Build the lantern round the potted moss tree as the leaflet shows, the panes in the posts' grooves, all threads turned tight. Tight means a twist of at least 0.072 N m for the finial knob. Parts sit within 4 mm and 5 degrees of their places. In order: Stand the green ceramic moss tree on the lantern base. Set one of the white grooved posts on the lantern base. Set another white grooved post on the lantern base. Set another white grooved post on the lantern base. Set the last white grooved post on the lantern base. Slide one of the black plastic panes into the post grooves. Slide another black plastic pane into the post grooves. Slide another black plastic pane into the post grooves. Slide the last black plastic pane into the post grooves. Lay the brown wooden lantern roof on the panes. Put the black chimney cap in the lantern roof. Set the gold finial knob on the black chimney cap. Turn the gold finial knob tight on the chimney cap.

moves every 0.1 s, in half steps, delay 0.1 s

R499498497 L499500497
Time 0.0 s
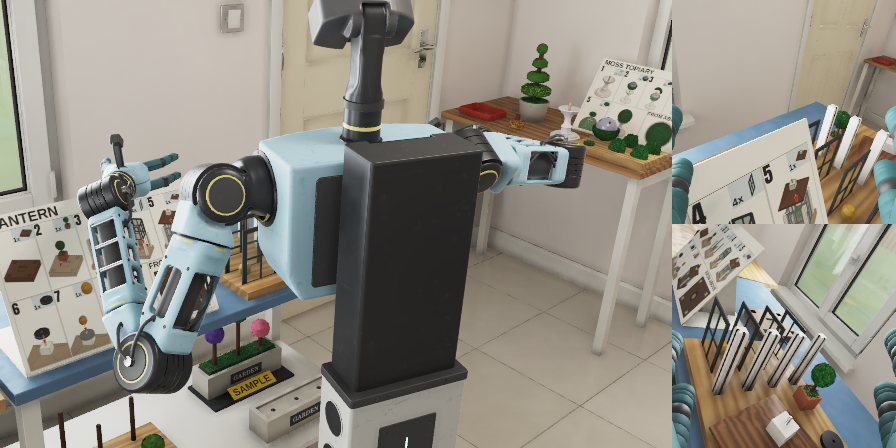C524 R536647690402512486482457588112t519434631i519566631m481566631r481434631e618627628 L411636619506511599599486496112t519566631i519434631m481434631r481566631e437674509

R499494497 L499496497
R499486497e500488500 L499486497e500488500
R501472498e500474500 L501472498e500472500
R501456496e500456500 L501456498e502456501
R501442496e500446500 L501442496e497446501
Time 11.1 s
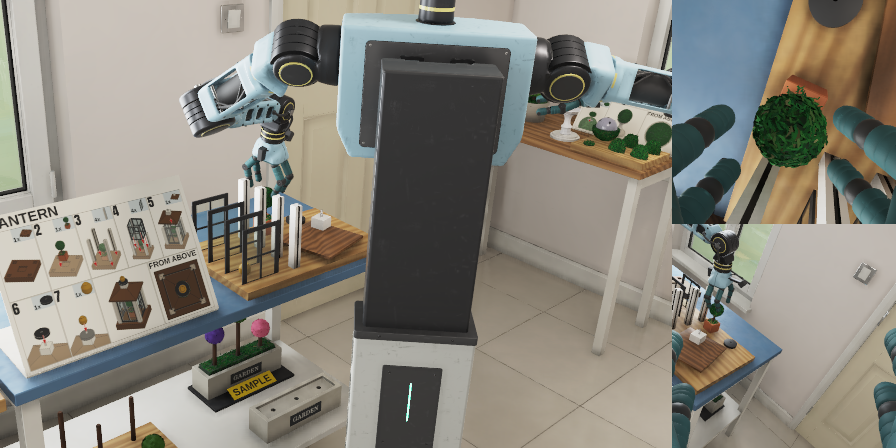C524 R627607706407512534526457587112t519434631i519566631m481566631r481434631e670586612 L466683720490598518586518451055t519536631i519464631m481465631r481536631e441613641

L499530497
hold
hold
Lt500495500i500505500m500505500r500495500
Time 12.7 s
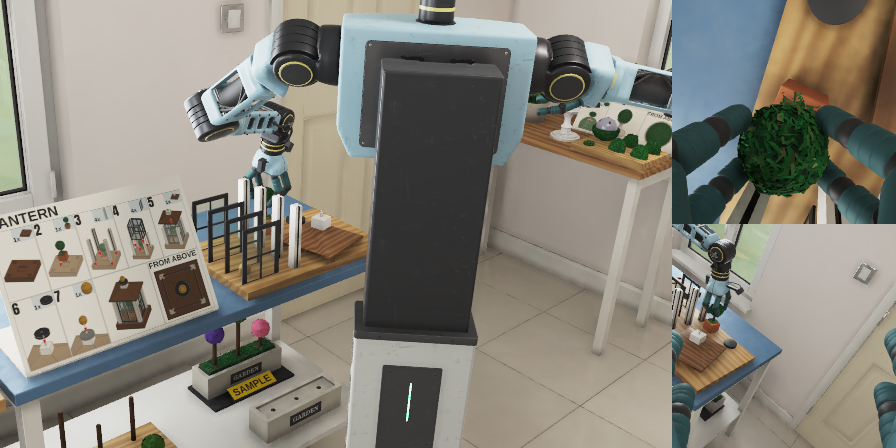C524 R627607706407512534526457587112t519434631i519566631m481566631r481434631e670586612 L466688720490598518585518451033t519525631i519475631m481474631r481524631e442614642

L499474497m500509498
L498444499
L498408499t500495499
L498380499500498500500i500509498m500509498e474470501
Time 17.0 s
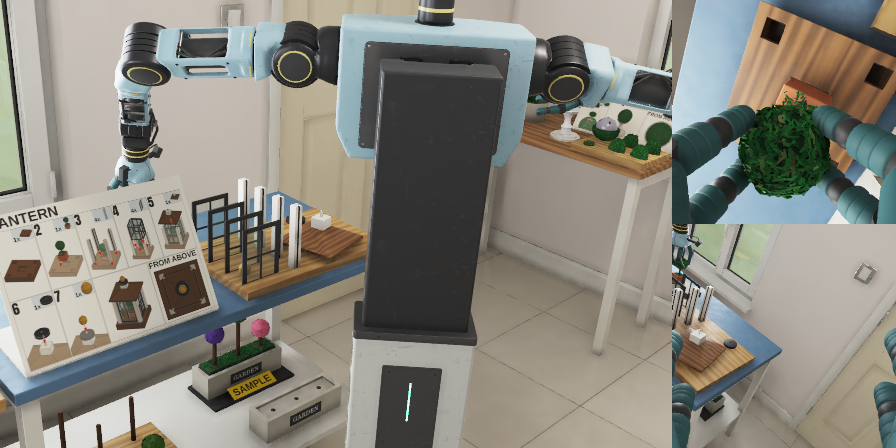C524 R627607706407512534526457587112t519434631i519566631m481566631r481434631e670587612 L392682680489598518589518457031t519523630i519476630m481475631r481524631e417579615

L498504495i501511498m501512497r501488497
L498510495i501512497m501513496r501487496
L499512497i501512497m501513497r501487497
L501514498i501512497m501513497r501487497
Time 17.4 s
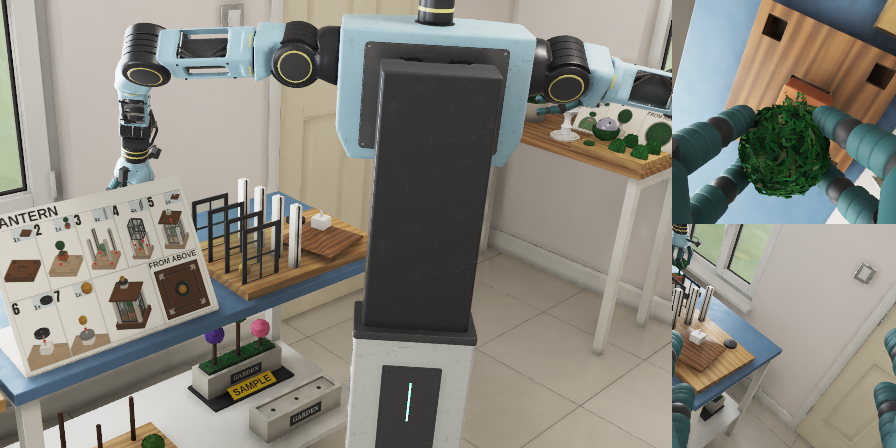C524 R627607706407512534526457587112t519434631i519566631m481566631r481434631e670587612 L391684680489598517590518459031t519523630i519476631m481475631r481524631e418580615

L501514498i501512497m501513497r501488497
L501514498i501512497m501513497r501488497
L501512498i501512496m501513496r501488496
L501512498i501512496m501513496r501488496
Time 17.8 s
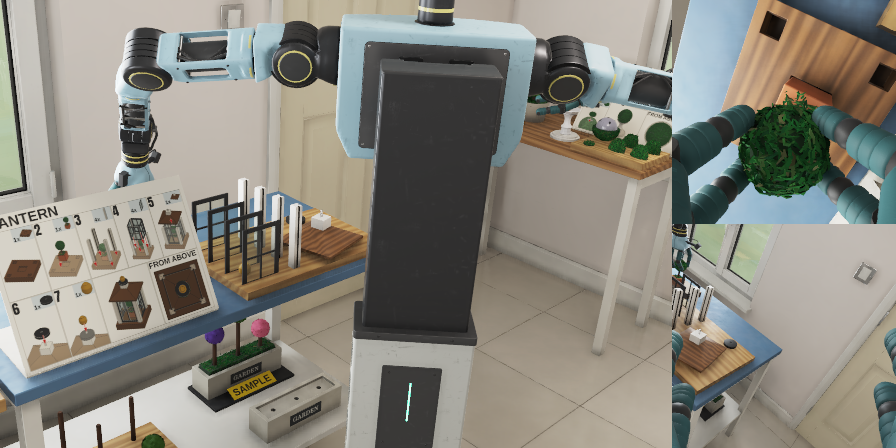C524 R627607706407512534526457587112t519434631i519566631m481566631r481434631e670587612 L391686680489598517590517459031t519523630i519476631m481475631r481524631e418583616

L501512498i501512496m501513496r501488496
Li501511497m501512497r501488497
L501504496i501511497m501512496r501488496
Li501511497m501512496r501488496
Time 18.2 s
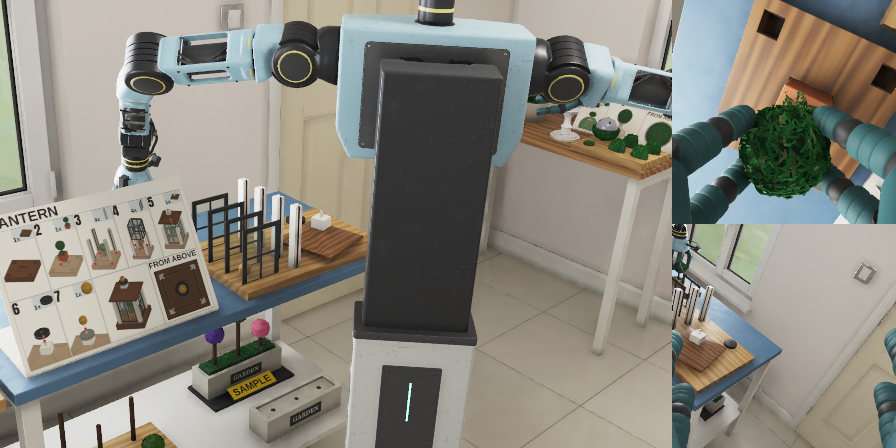C524 R627607706407512534526457587112t519434631i519566631m481566631r481434631e670587612 L391688680489598517590518459031t519523630i519476631m481475631r481524631e418584616

L501502498i501511497m501512496r501488496
Li501511497m501512497r501488497
Li501511497m501512497r501488497
L499498497i501511497m501512497r501488497
Li501511497m501512497r501487497
Li501511497m501512497r501487497
Li501511497m501512497r501487497
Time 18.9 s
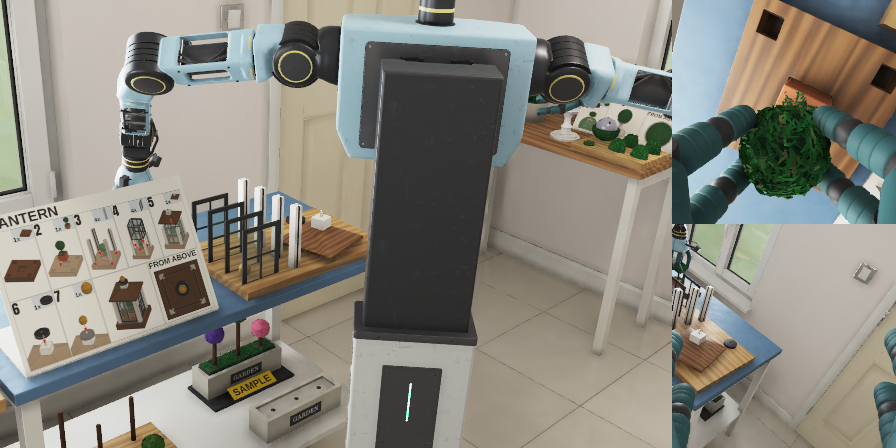C524 R627607706407512534526457587112t519434631i519566631m481566631r481434631e670587612 L391688680489598517590518459031t519523630i519476631m481475630r481524631e418584616

L501500498i501511497m501512497r501488497
Li501511497m501512497r501488497
Lt500496499i501506498m501507498r501493498
Lt500499500i500501500m500501500r500499500
Lt500502500i500498500m500498500r500502500
Lt500504500i500496500m500496500r500504500
Lt500510500i500490500m500491500r500510500
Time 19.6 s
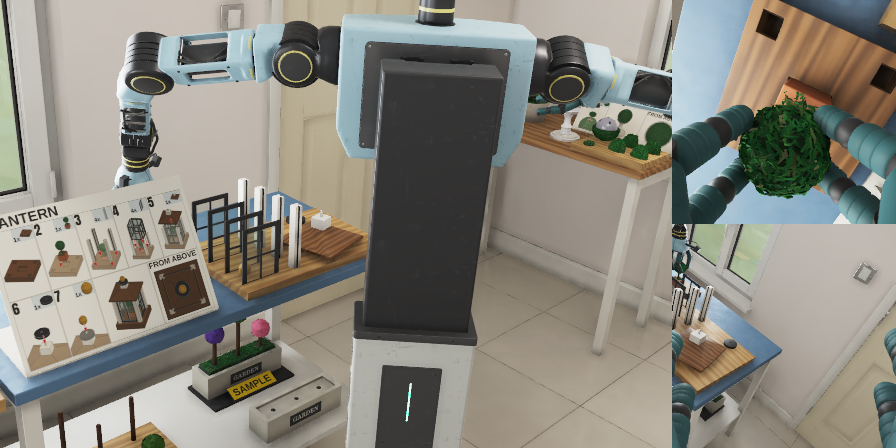C524 R627607706407512534526457587112t519434631i519566631m481566631r481434631e670587612 L392688680489598517590518459035t519526630i519474631m481473631r481526631e418584616

Lt500511500i500490500m500489500r500511500
Li500493500m500494500r500508500
Lt500503500r500503500
hold
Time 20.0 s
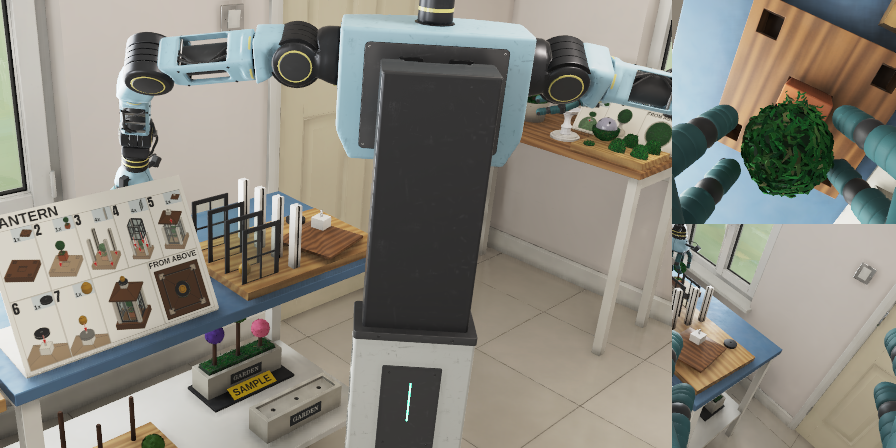C524 R627607706407512534526457587112t519434631i519566631m481566631r481434631e670587612 L391688680489598517590518459054t519536630i519465631m481465631r481535631e418584616

hold
L501476498
L503450499502498501500t500494500i500506500m500506500r500494500
L515418505504486499500t500499500i500502500m500502500r500498500
L533402514509472499500t500495500i500508499m500508499r500492499
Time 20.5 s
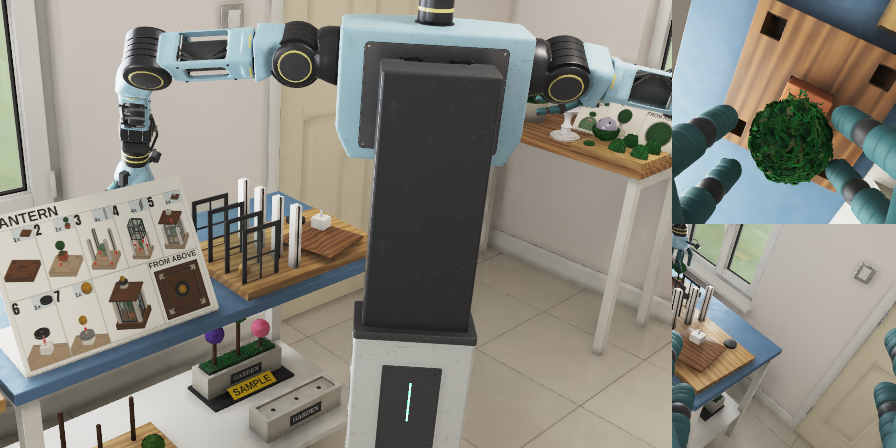C524 R627607706407512534526457587112t519434631i519566631m481566631r481434631e670587612 L392682680488598518590518461048t519532631i519468631m481467631r481533631e417578615

L559402530515458499500t500495500i500505500m500505500r500495500
L584414544520450499500t500496500r500495500
L602430554522444497500t500496501i500504501m500504501r500496501
L611442558524442498500t500496501i500504501m500504501r500496501
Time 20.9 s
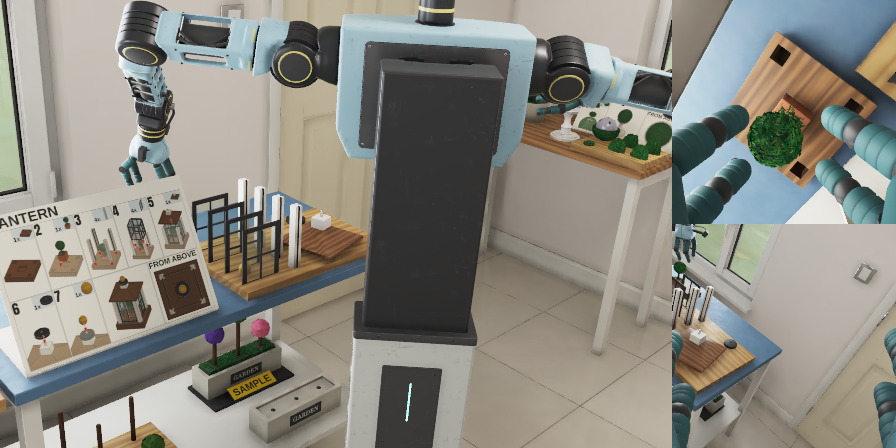C524 R627607706407512534526457587112t519434631i519566631m481566631r481434631e670587612 L403668686483596523597520487039t519528631i519473631m481472631r481527631e417569613

L614452561525442496500t500496500r500497500
L617458564525442494500t500496499i500505499m500506499r500494499
L619464565526444493500t500498500i500501500m500501500r500499500
L619472565524444492500
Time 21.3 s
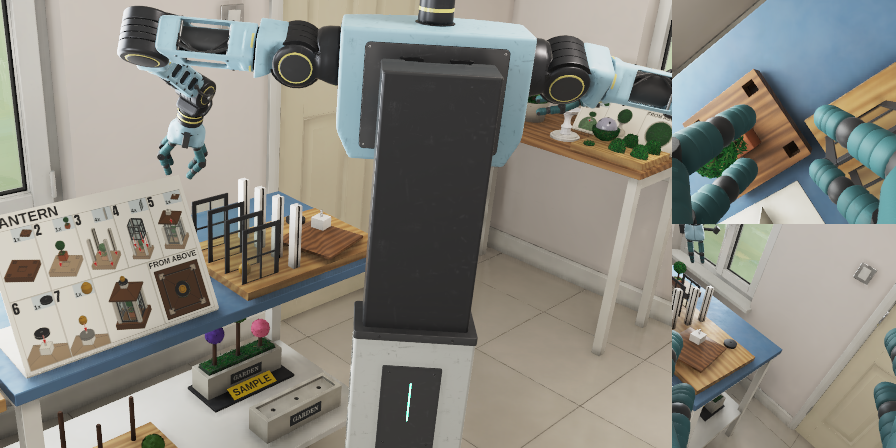C524 R627607706407512534526457587112t519434631i519566631m481566631r481434631e670587612 L422661696477593529596518520030t519524631i519477631m481477631r481523631e417574615

L621480565524444492500
L621490565523444489500i500499500r500501500
L616508562523446489500
L605524556522450491500
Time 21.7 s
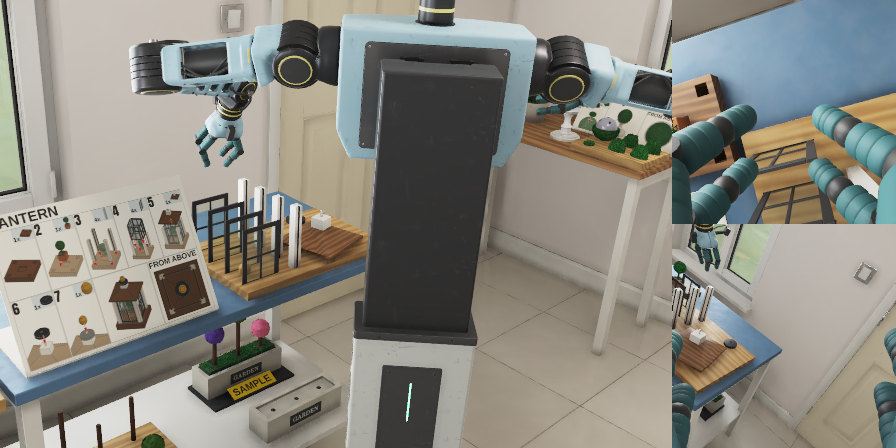C524 R627607706407513534526457587112t519434631i519566631m481566631r481434631e670587612 L441659707472590532586508551031t519524631i519476631m481476631r481524631e421592623

L577540539519460494500
L547546523515474495500
L521536508510486497500
hold
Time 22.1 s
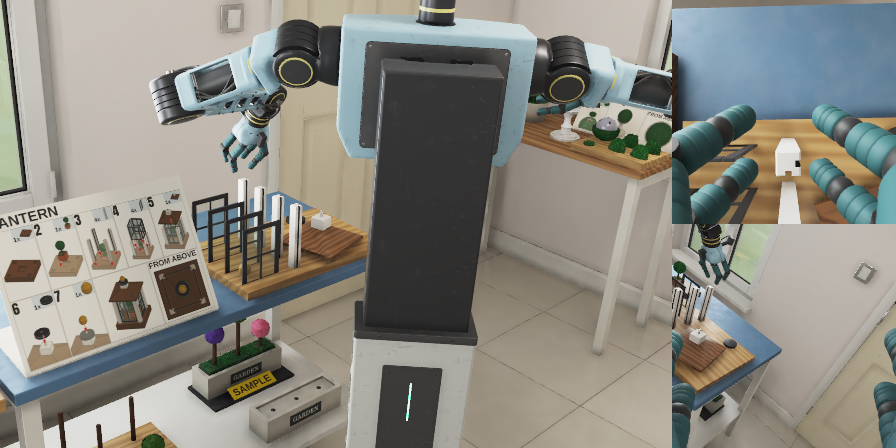C524 R627607706407512534526457587112t519434631i519566631m481566631r481434631e670587612 L451665713469588535575501566031t519524631i519476631m481476631r481524631e428604629

hold
hold
hold
hold
hold
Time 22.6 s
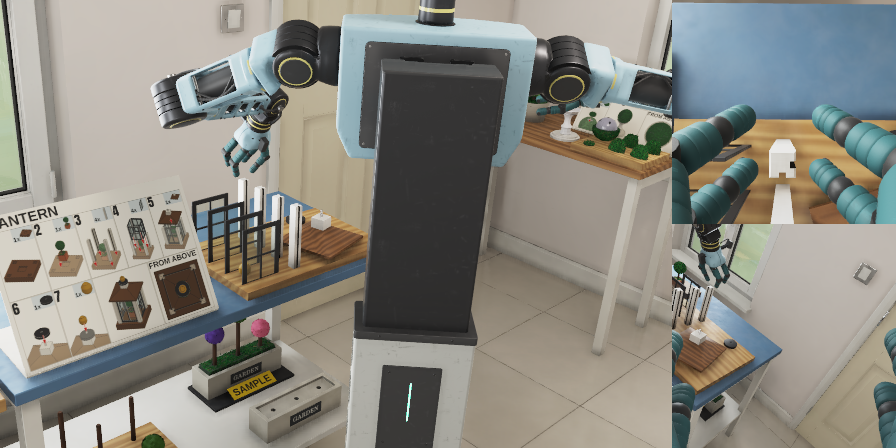C524 R627607706407512534526457587112t519434631i519566631m481566631r481434631e670587612 L451666713469588535575500566031t519524631i519476631m481476631r481524631e428605629

L497500497
hold
hold
hold
L498516499
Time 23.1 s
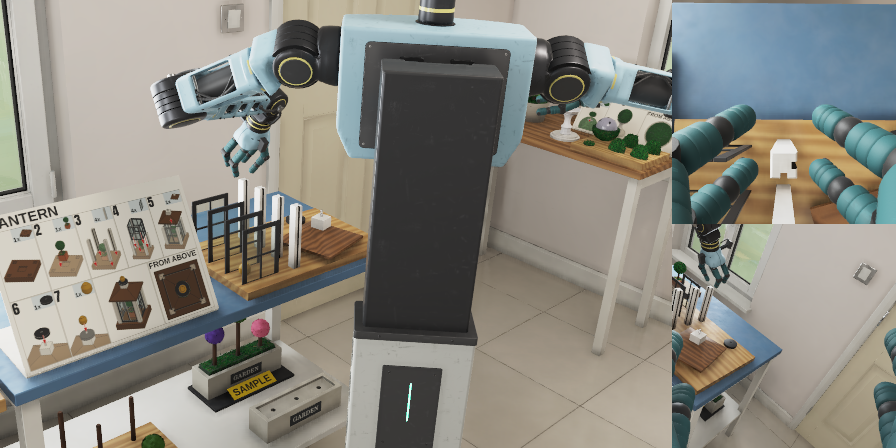C524 R627607706407512534526457587112t519434631i519566631m481566631r481434631e670587612 L451666713469588535575500566031t519524631i519476631m481476631r481524631e428604629

L498532499
L498544499
L499542497
L499530497500500500500
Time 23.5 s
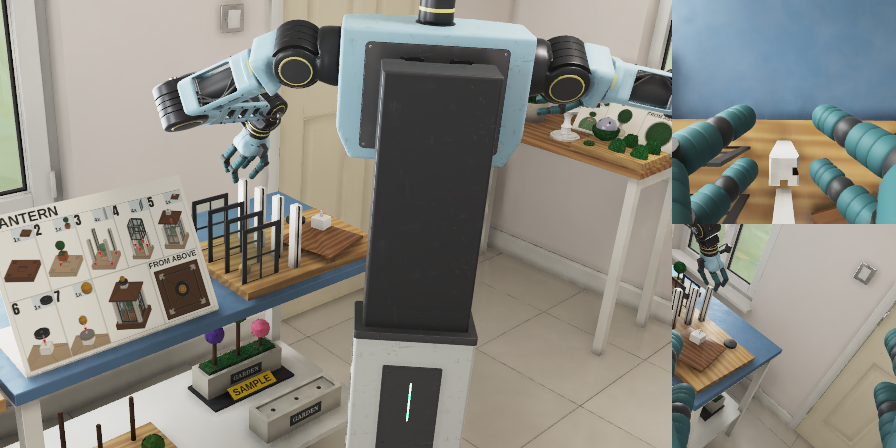C524 R627607706407512534526457587112t519434631i519566631m481566631r481434631e670587612 L450672713469588535575500567031t519524631i519476631m481476631r481524631e430607629

hold
hold
Lt500494500i500505500m500505500r500495500
hold
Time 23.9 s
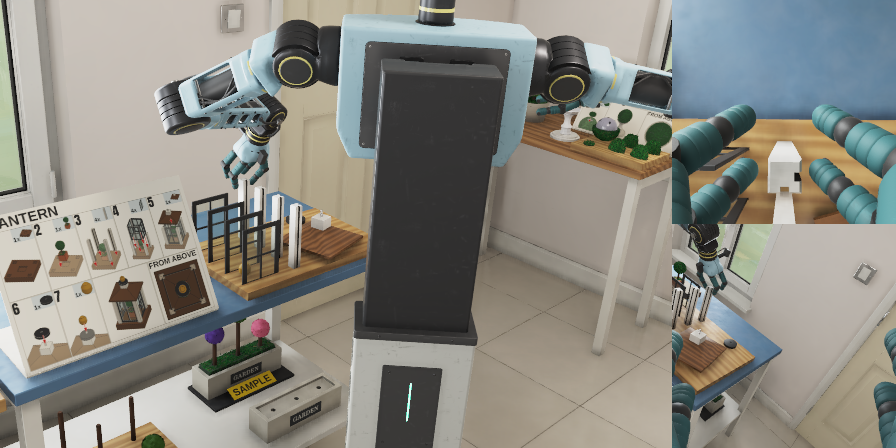C524 R627607706407512534526457587112t519434631i519566631m481566631r481434631e670587612 L450674713468588535575500567030t519523631i519477631m481476631r481524631e430607629

Lt500494500i500505500m500505500r500495500
Lt500494500i500505500m500505500r500495500
Lt500494500i500505500m500505500r500495500
Lt500494500i500505500m500505500r500495500
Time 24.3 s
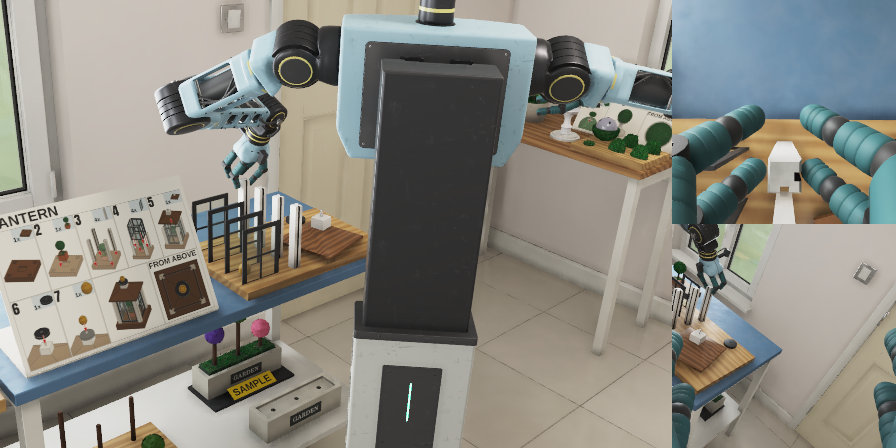C524 R627607706407512534526457587112t519434631i519566631m481566631r481434631e670587612 L450674713469588535575500567015t519515631i519483631m481483631r481517631e430607629

Lt500494500i500505500m500505500r500495500
Lt500494500i500505500m500500499r500500499
Lt500494500i500505500m500500499r500500499
Lt500495500i500505500
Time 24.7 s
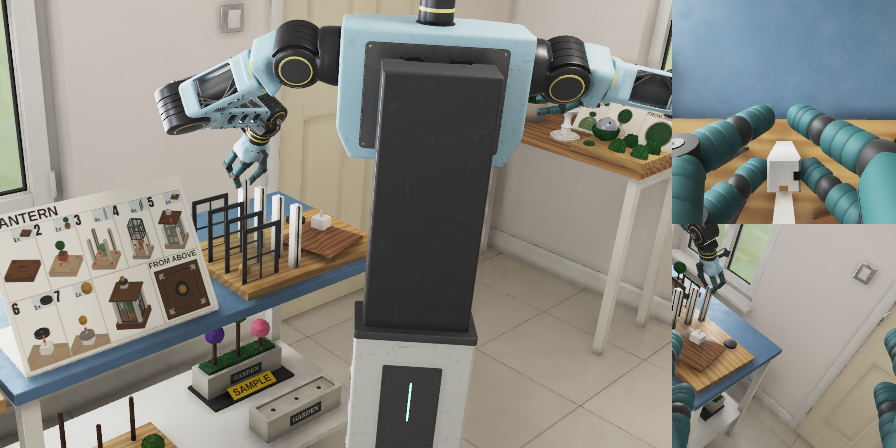C524 R627607706407512534526457587112t519434631i519566631m481566631r481434631e670587612 L450674713469588535575500567003t519507631i519488631m481483631r481517631e430607629

Li500505500
Li500505500
L499496497i500503500
L499476497t500495497i500506497m500506498r500494498
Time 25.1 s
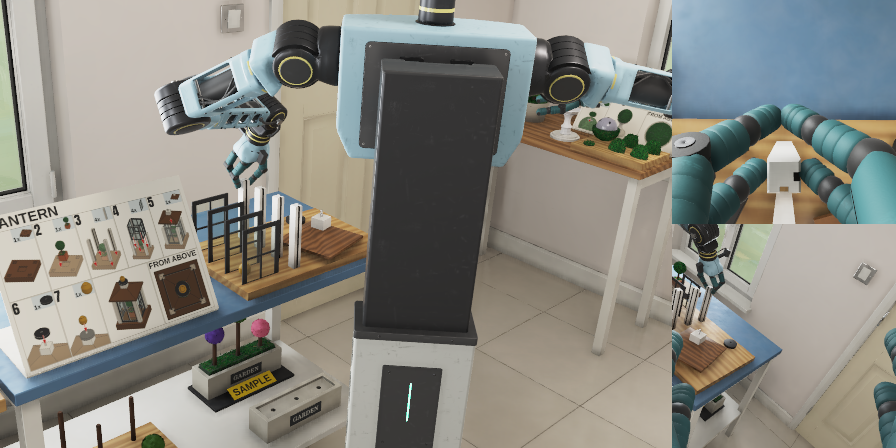C524 R627607706407512534526457587112t519434631i519566631m481566631r481434631e670587612 L450674713469588535575500566000t519505632i519492632m481483631r481517631e430607629

L499450497t500495497i500505497m500505498r500495498
L500416500t500495498m500506499r500495499
L501390498m500505499r500495499
L501370498
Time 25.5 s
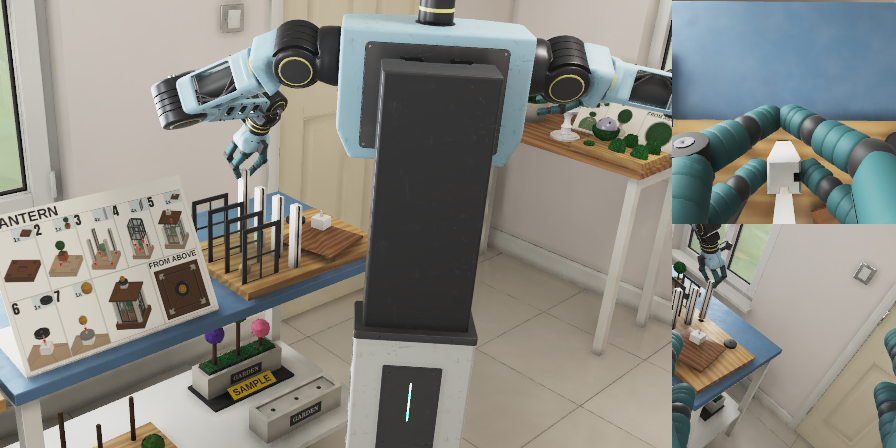C524 R627607706407512534526457587112t519434631i519566631m481566631r481434631e670587612 L450663713469588535575500566000t519504631i519492631m481484631r481517631e428603629

L495360496498498499500
L476358491t500497498i500505498
L451366482
L420390469
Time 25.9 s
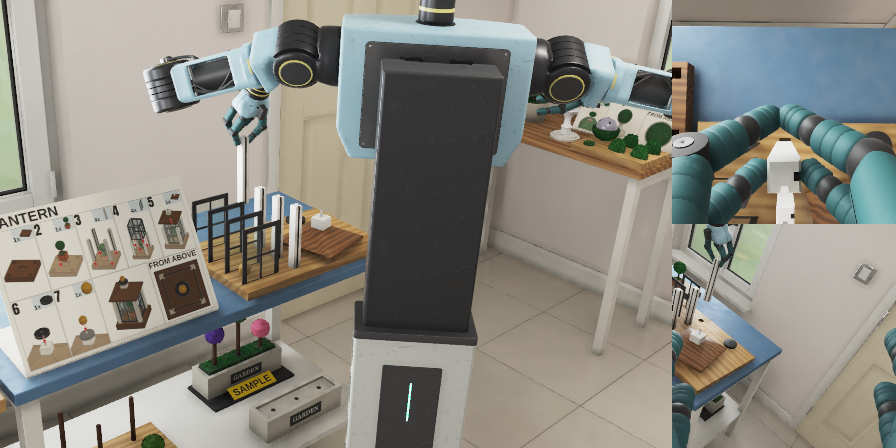C524 R627607706407512534526457587112t519434631i519566631m481566631r481434631e670587612 L448641712469588535574500567000t519504631i519491631m481484631r481516631e424594628

L392418458i500504498
L373444451
L364462448t500497499
L360480447e497356422
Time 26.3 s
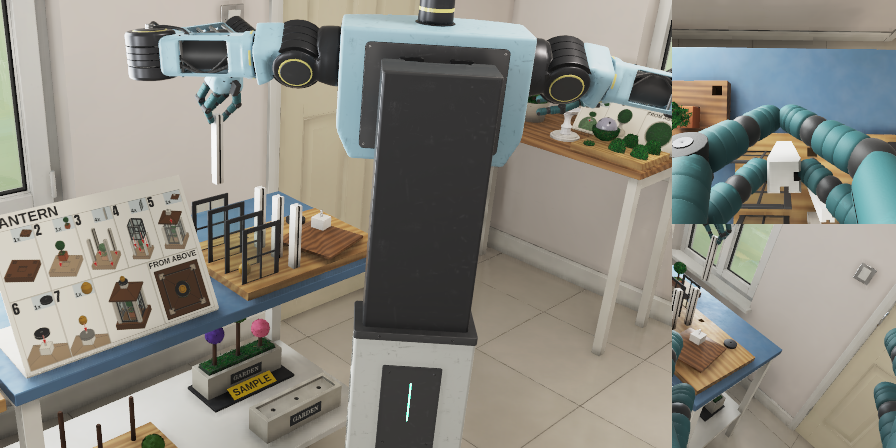C524 R627607706407512534526457587112t519434631i519566631m481566631r481434631e670587612 L429631705469588534574500567000t519504631i519491631m481484631r481516631e417574616

L357490448t500498499e508382433
L357502448
L358510446
L358522446
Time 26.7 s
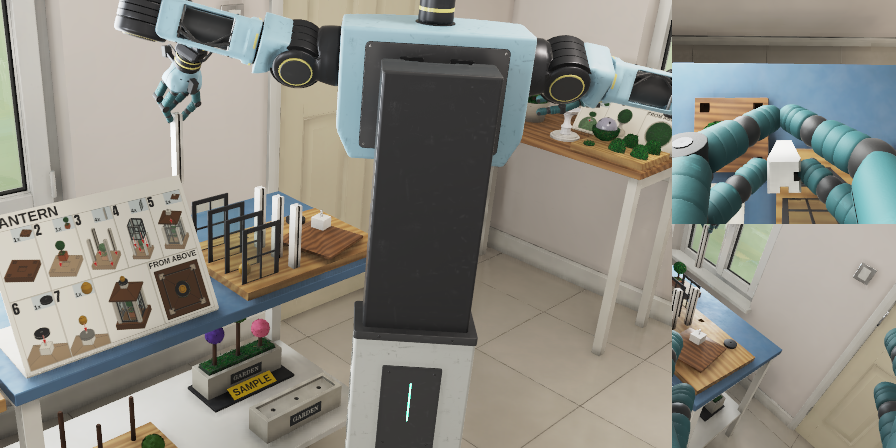C524 R627607706407512534526457587112t519434631i519566631m481566631r481434631e670587612 L407631697469589534574500567000t519504631i519491631m481484631r481516631e419557606

L360532445
L364544448
L369556450
L379572453
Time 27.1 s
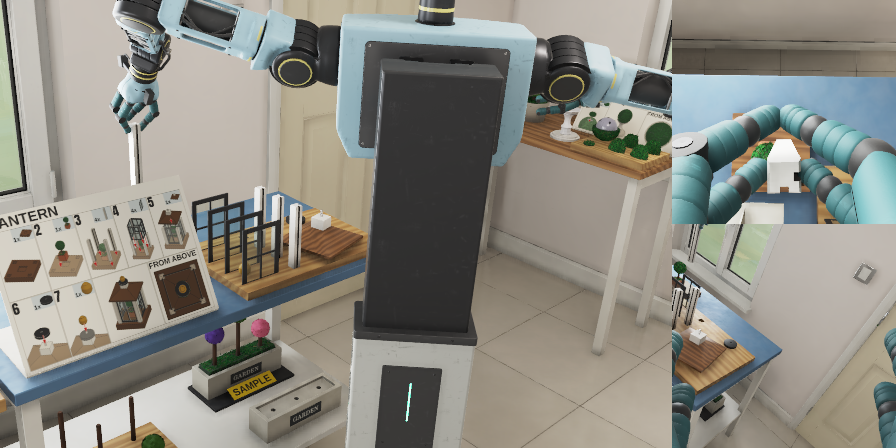C524 R627607706407512534526457587112t519434631i519566631m481566631r481434631e670587612 L385637689469589534574500567000t519504631i519491631m481484631r481516631e420555604

L392590456
L421608467
L451620478i500503498
L477612487
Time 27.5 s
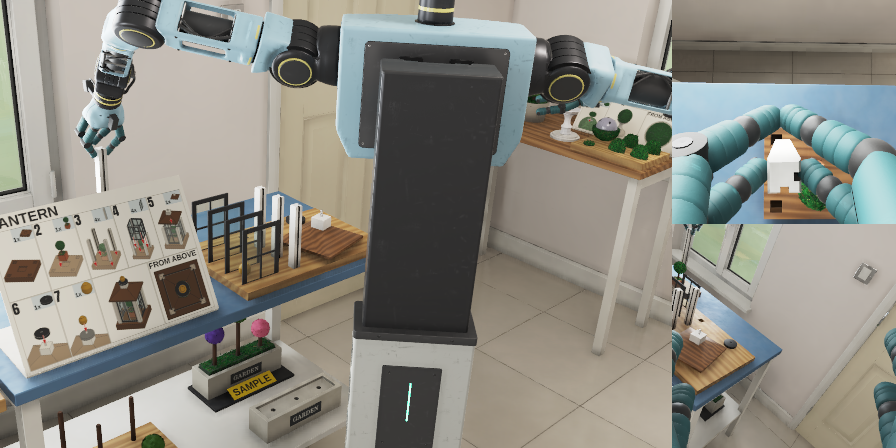C524 R627607706407513534526457587112t519434631i519566631m481566631r481434631e670587612 L370653684469589534574500567000t519504631i519491631m481484631r481516631e418563608

L494592493
L501558496
hold
L503510497
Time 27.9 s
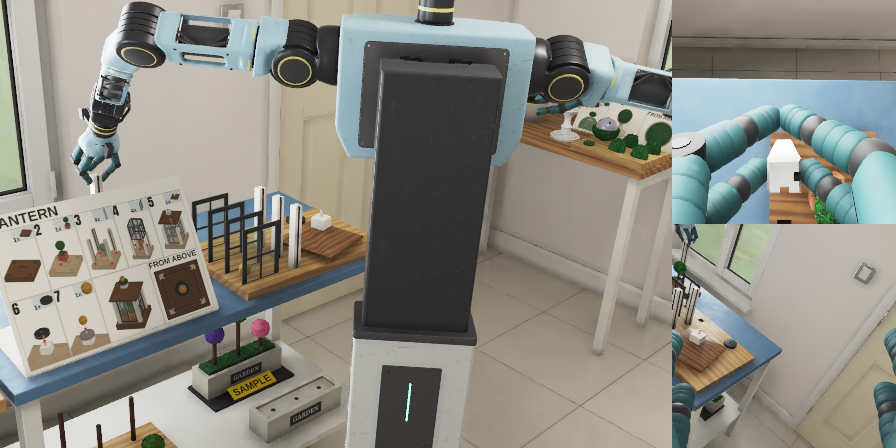C524 R627607706407513534526457587112t519434631i519566631m481566631r481434631e670587612 L368665683469589534574500567000t519504630i519491630m481484631r481516631e417570611

hold
hold
hold
hold
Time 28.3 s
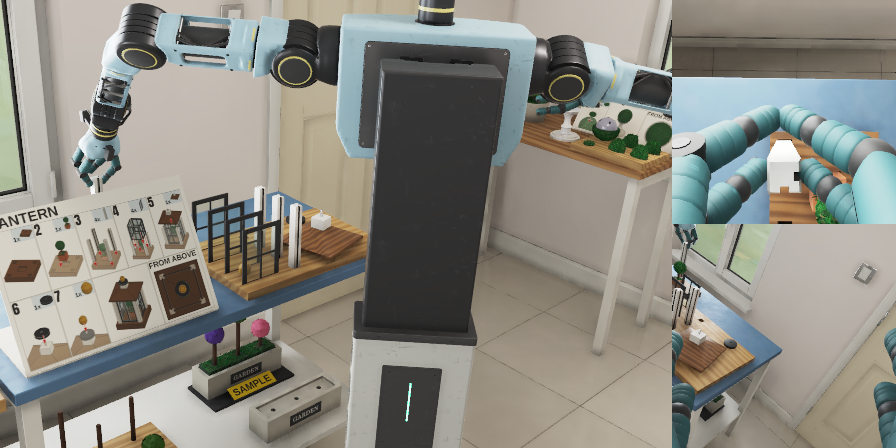C524 R627607706407512534526457587112t519434631i519566631m481566631r481434631e670587612 L369665683468588534574500567000t519504630i519491630m481484631r481516631e417571611

hold
L503498499
hold
L503498499
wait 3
L501500498502502501500
L502500501502504501500
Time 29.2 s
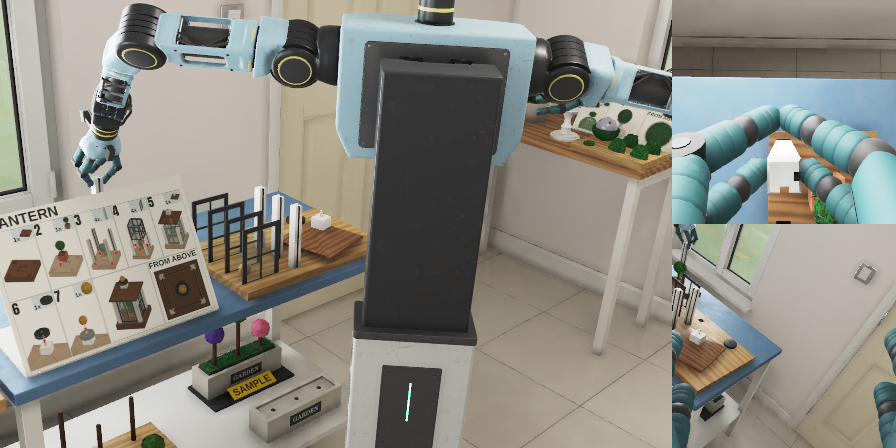C524 R627607706407512534526457587112t519434631i519566631m481566631r481434631e670587612 L369665683468588534574500567000t519504630i519491630m481484631r481516631e417571611

L503504499
L501508498500502500500
L501512498
L501514498
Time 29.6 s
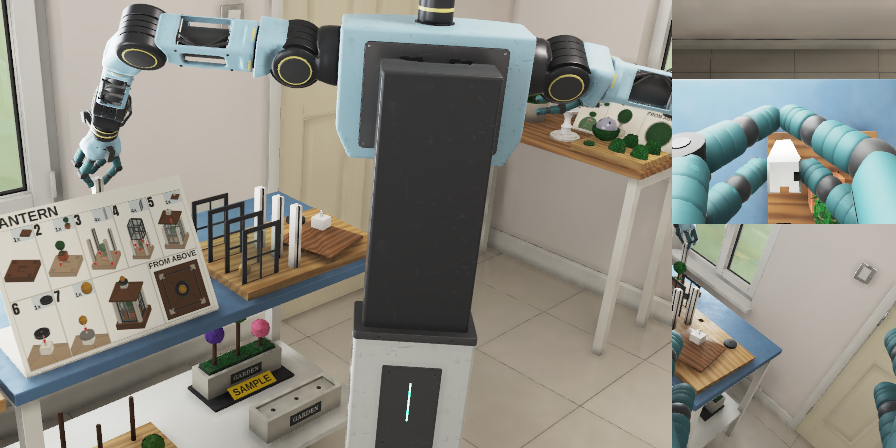C524 R627607706407512534526457587112t519434631i519566631m481566631r481434631e670587612 L369666684469588535575500566000t519504630i519491630m481484631r481516631e417571611

L501514498
L501514498
L501514498
L501514498
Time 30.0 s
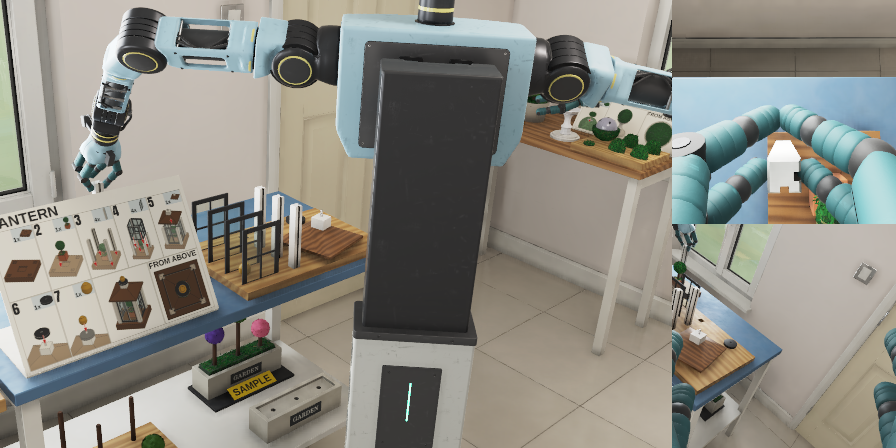C524 R627607706407512534526457587112t519434631i519566631m481566631r481434631e670587612 L369669684469588535575500566000t519504630i519491630m481484631r481516631e417573612

L499514497
L499512497
L499514496
L501514496
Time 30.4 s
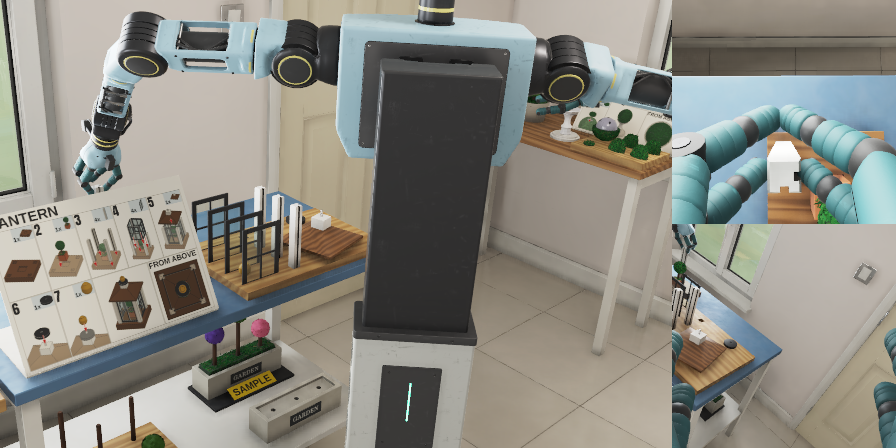C524 R627607706407512534526457587112t519434631i519566631m481566631r481434631e670587612 L369671684469588535575500566000t519504630i519491630m481484631r481516631e417575613

hold
L501506498
hold
hold
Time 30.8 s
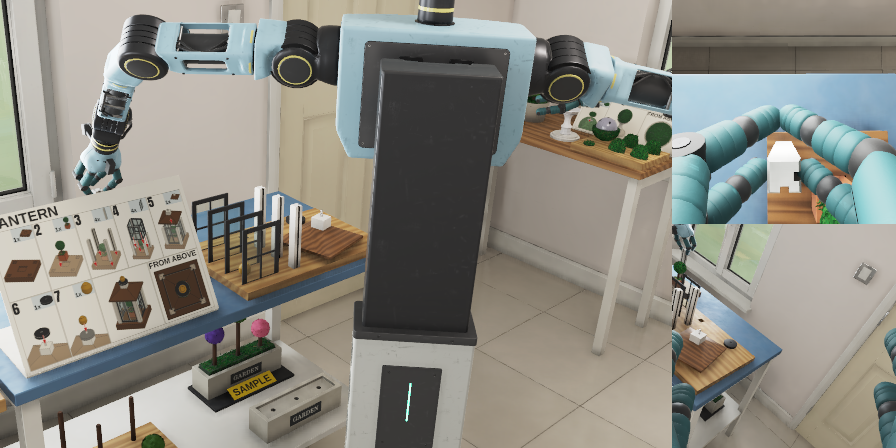C524 R627607706407512534526457587112t519434631i519566631m481566631r481434631e670587612 L369673683469588535575500566000t519504630i519491630m481484631r481516631e417576613

Lt500499499
Lt500501500i500501500m500503499r500497499
Lt500510501i500493501m500499500r500501500
Lt500518501i500486501m500494500r500505500
Lt500518500i500485501m500493500r500506500
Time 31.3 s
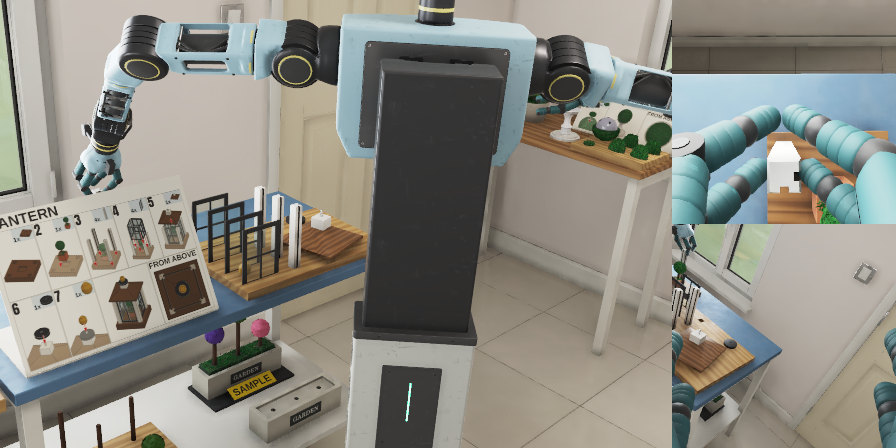C524 R627607706407512534526457587112t519434631i519566631m481566631r481434631e670587612 L369673683469588535575500566010t519513631i519486631m481482631r481518631e417576613

L501498498r500506500
Li500495500
Lt500501500m500499500r500502500
hold
hold
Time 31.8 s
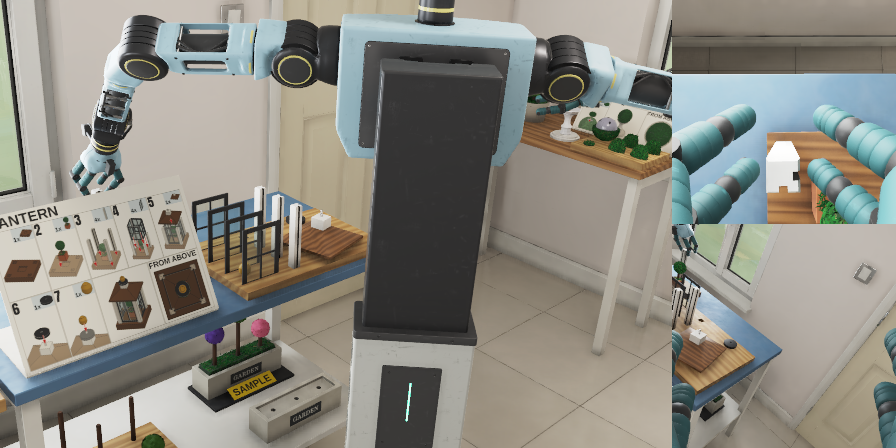C524 R627607706407512534526457587112t519434631i519566631m481566631r481434631e670587612 L369673683469588535575500566032t519524631i519476631m481477631r481523631e417576613

L501472498t500499500i500501500
L505446498501498498500t499500500i500500499m500499500r500501500
L533424497503484491500i500500499
L568420495504470482500i500499500
L605430494508456477500
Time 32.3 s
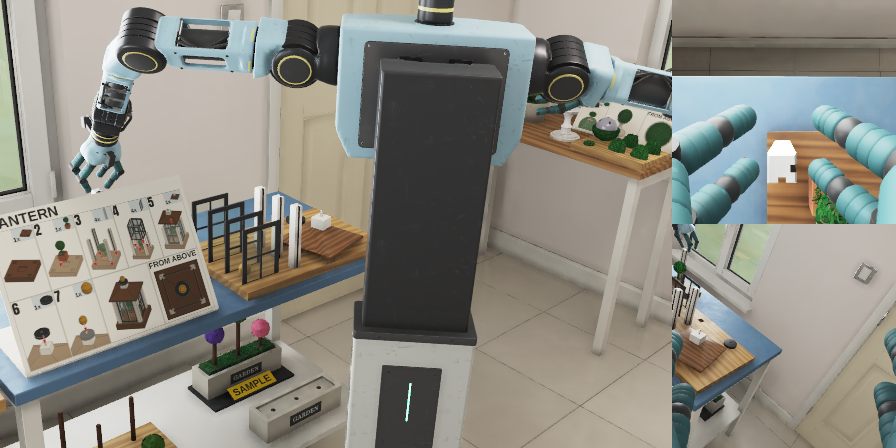C524 R627607706407512534526457587112t519434631i519566631m481566631r481434631e670587612 L371665683469589535572498569031t518524631i519476631m481476631r481524631e417568610

L626446493511450476500e508440467
L640464489513448477500
L645474489513448477500
L648482486513448477500i500501500
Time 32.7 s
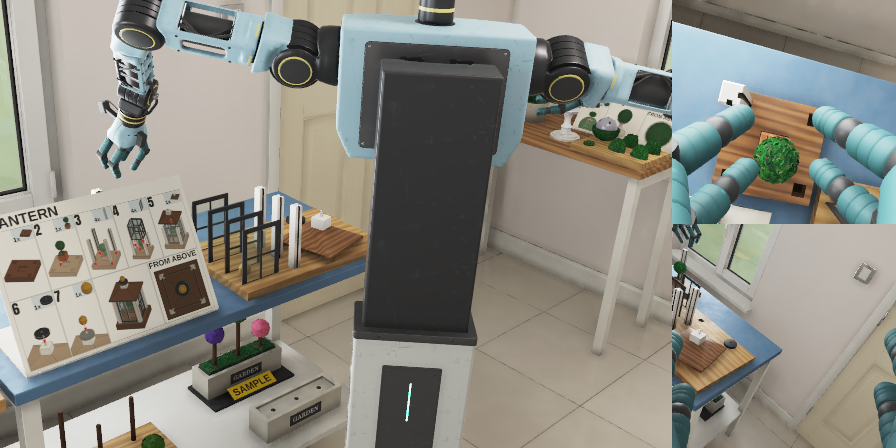C524 R627607706407512534526457587112t519434631i519566631m481566631r481434631e670587612 L391657682471590532551486585032t518524631i519475631m481476631r481524631e418559605

L648488486511448476500
L649492484509446476500
L649494482507446475500
L649498482503446474500
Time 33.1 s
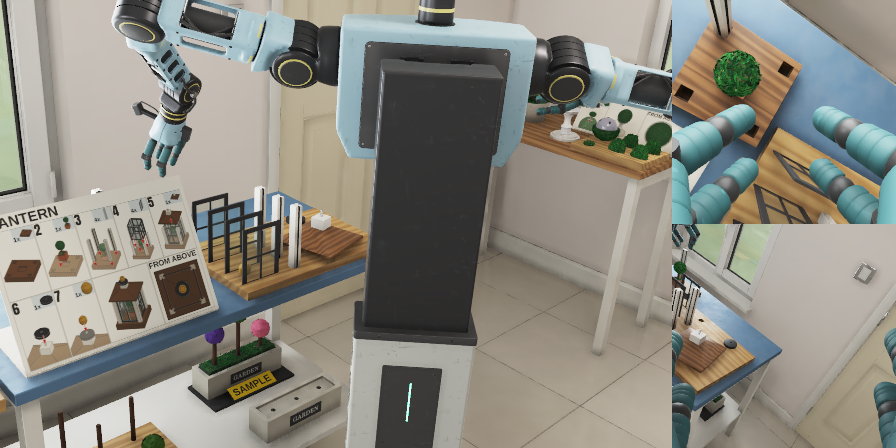C524 R627607706407512534526457587112t519434631i519566631m481566631r481434631e670587612 L414655680474592530522476595031t518524631i519476631m481476631r481524631e419558604

L648500480498448471500
L646502479493448472500
L647506477489448472500
L647508477486448474500
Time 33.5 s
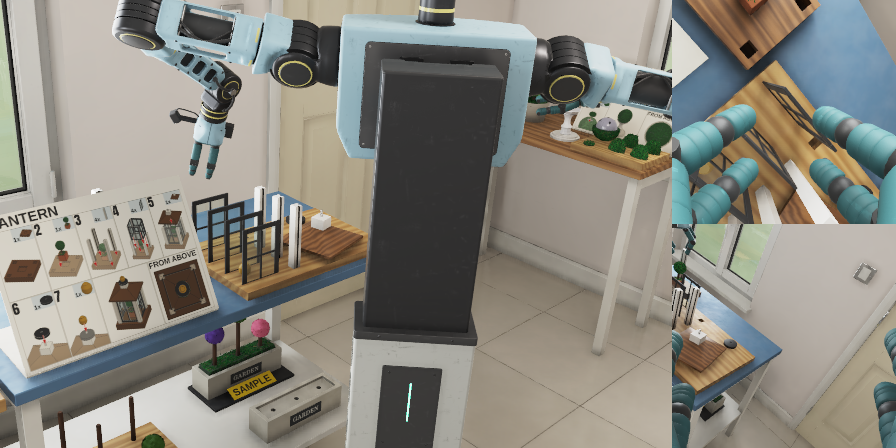C524 R627607706407512534526457587112t519434631i519566631m481566631r481434631e670587612 L438655677480595522490475596031t518524631i519476631m481476631r481524631e417565608

L647512477484448473500
L645516476484446475500
L641522475483448477500
L636532473482448480500
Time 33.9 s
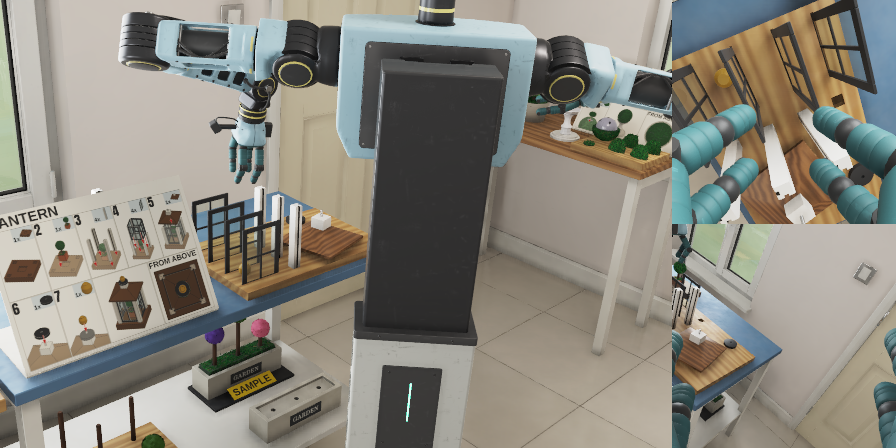C524 R627607706407512534526457587112t519434631i519566631m481566631r481434631e670587612 L461657674489599510459487590031t518524631i519476631m481476631r481524631e418580618

L625542473485452484500
L593550479488462487500
L559550485492474493500
L529538491
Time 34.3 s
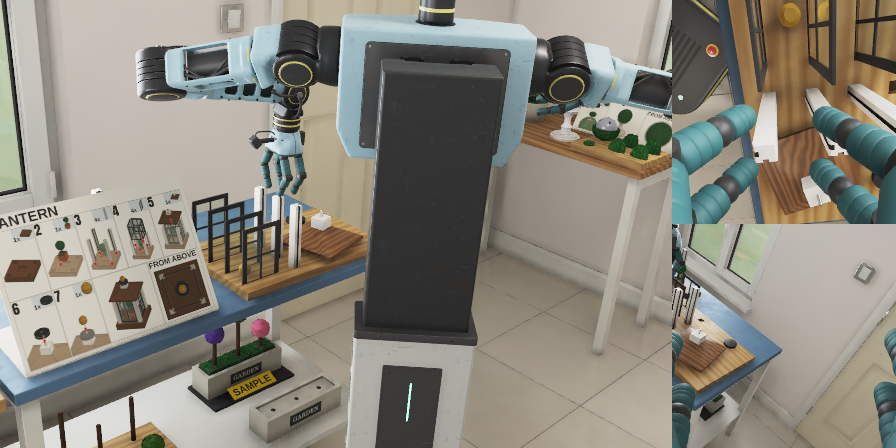C524 R627607706407512534526457587112t519434631i519566631m481566631r481434631e670587612 L480664670496600499437498578031t518524631i519476631m481476631r481524631e423594626

L510520495499492497500
hold
hold
hold
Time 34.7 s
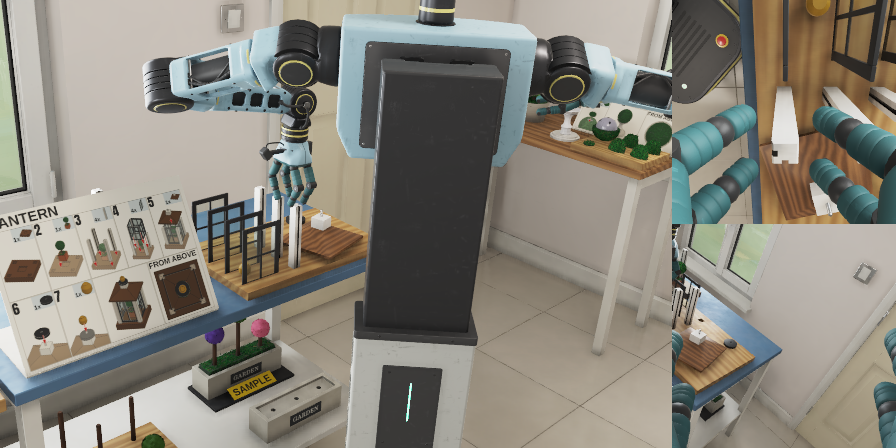C524 R627607706407512534526457587112t519434631i519566631m481566631r481434631e670587612 L483668670497600498433500574031t518524631i519476631m481476631r481524631e424596627

hold
hold
L498500499
L496500499
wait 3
L499518497500502500500
L501534498
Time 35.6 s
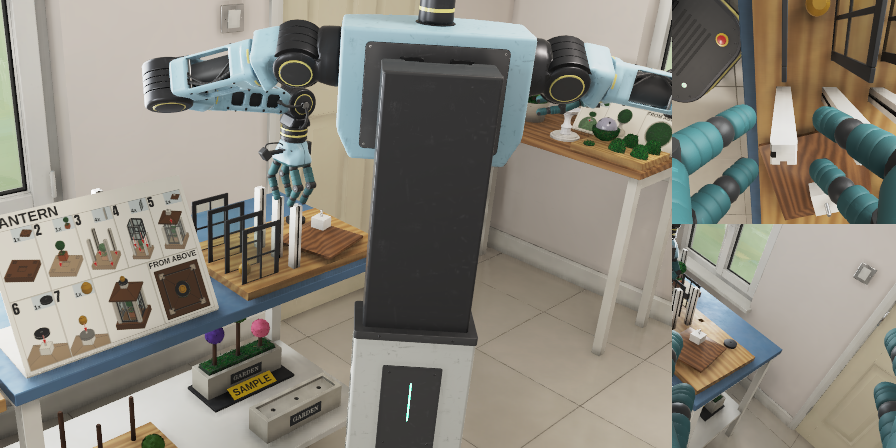C524 R627607706407512534526457587112t519434631i519566631m481566631r481434631e670587612 L482668670498600498433500574031t518524631i519476631m481476631r481524631e424596626

L501546498
L500544500t501495500i500505500m500505500r500495500e508514507
L499532497
Li500505500m500505500r500495500
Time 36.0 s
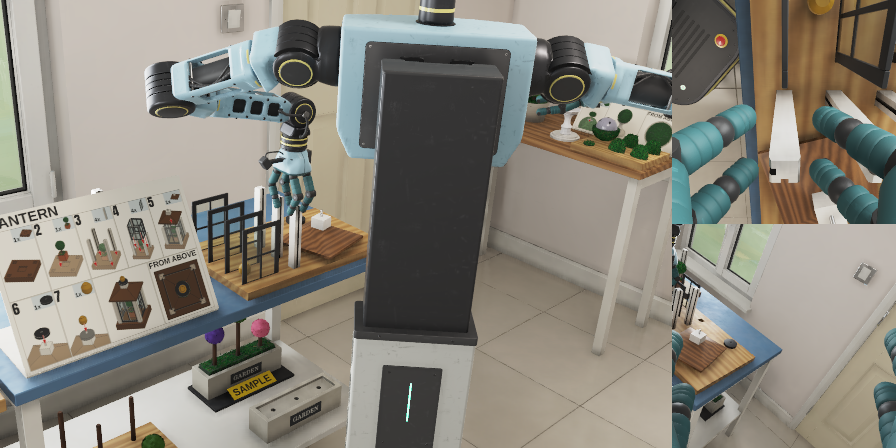C524 R627607706407512534526457587112t519434631i519566631m481566631r481434631e670587612 L483674670498600497434500575027t518522631i519478631m481478631r481523631e425599627

L499506497t500495500i500505500m500505500r500495500
Lt500495500i500505500m500505500r500495500
Li500505500m500505500r500495500
Lt500495500i500505500m500505500r500495500
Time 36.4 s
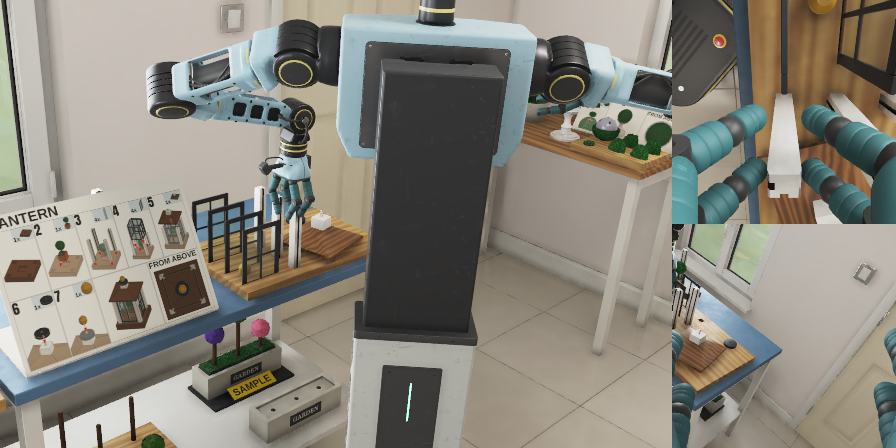C524 R627607706407512534526457587112t519434631i519566631m481566631r481434631e670587612 L483676670497600498434500575016t519516631i519484631m481483631r481517631e425599627

Lt500495500i500505500m500500499r500500499
Li500505500m500500499r500500499
Lt500495500i500505500
Lt500495500i500505500
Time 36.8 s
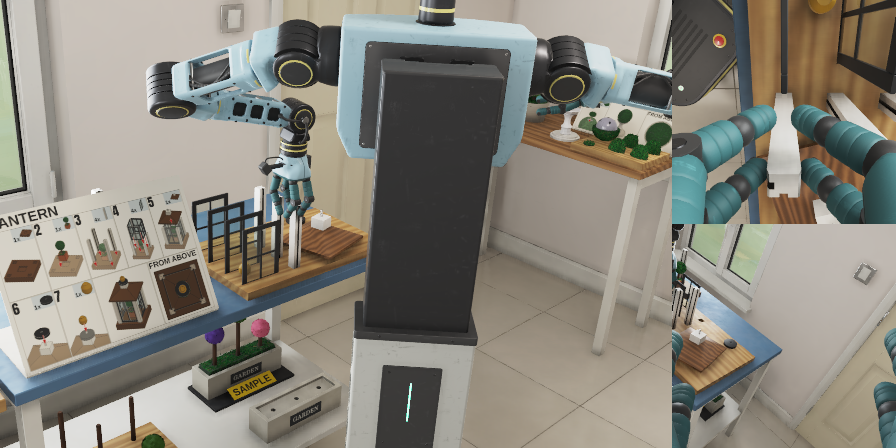C524 R627607706407512534526457587112t519434631i519566631m481566631r481434631e670587612 L483676670498600498434500575005t519511631i519489631m481483631r481517631e425599627

Lt500495500i500505500
Lt499500500i500501500m500501500r500498500
Lt500498498i500506497m500507498r500493498
Lt500493496i500512493m500514495r500486495
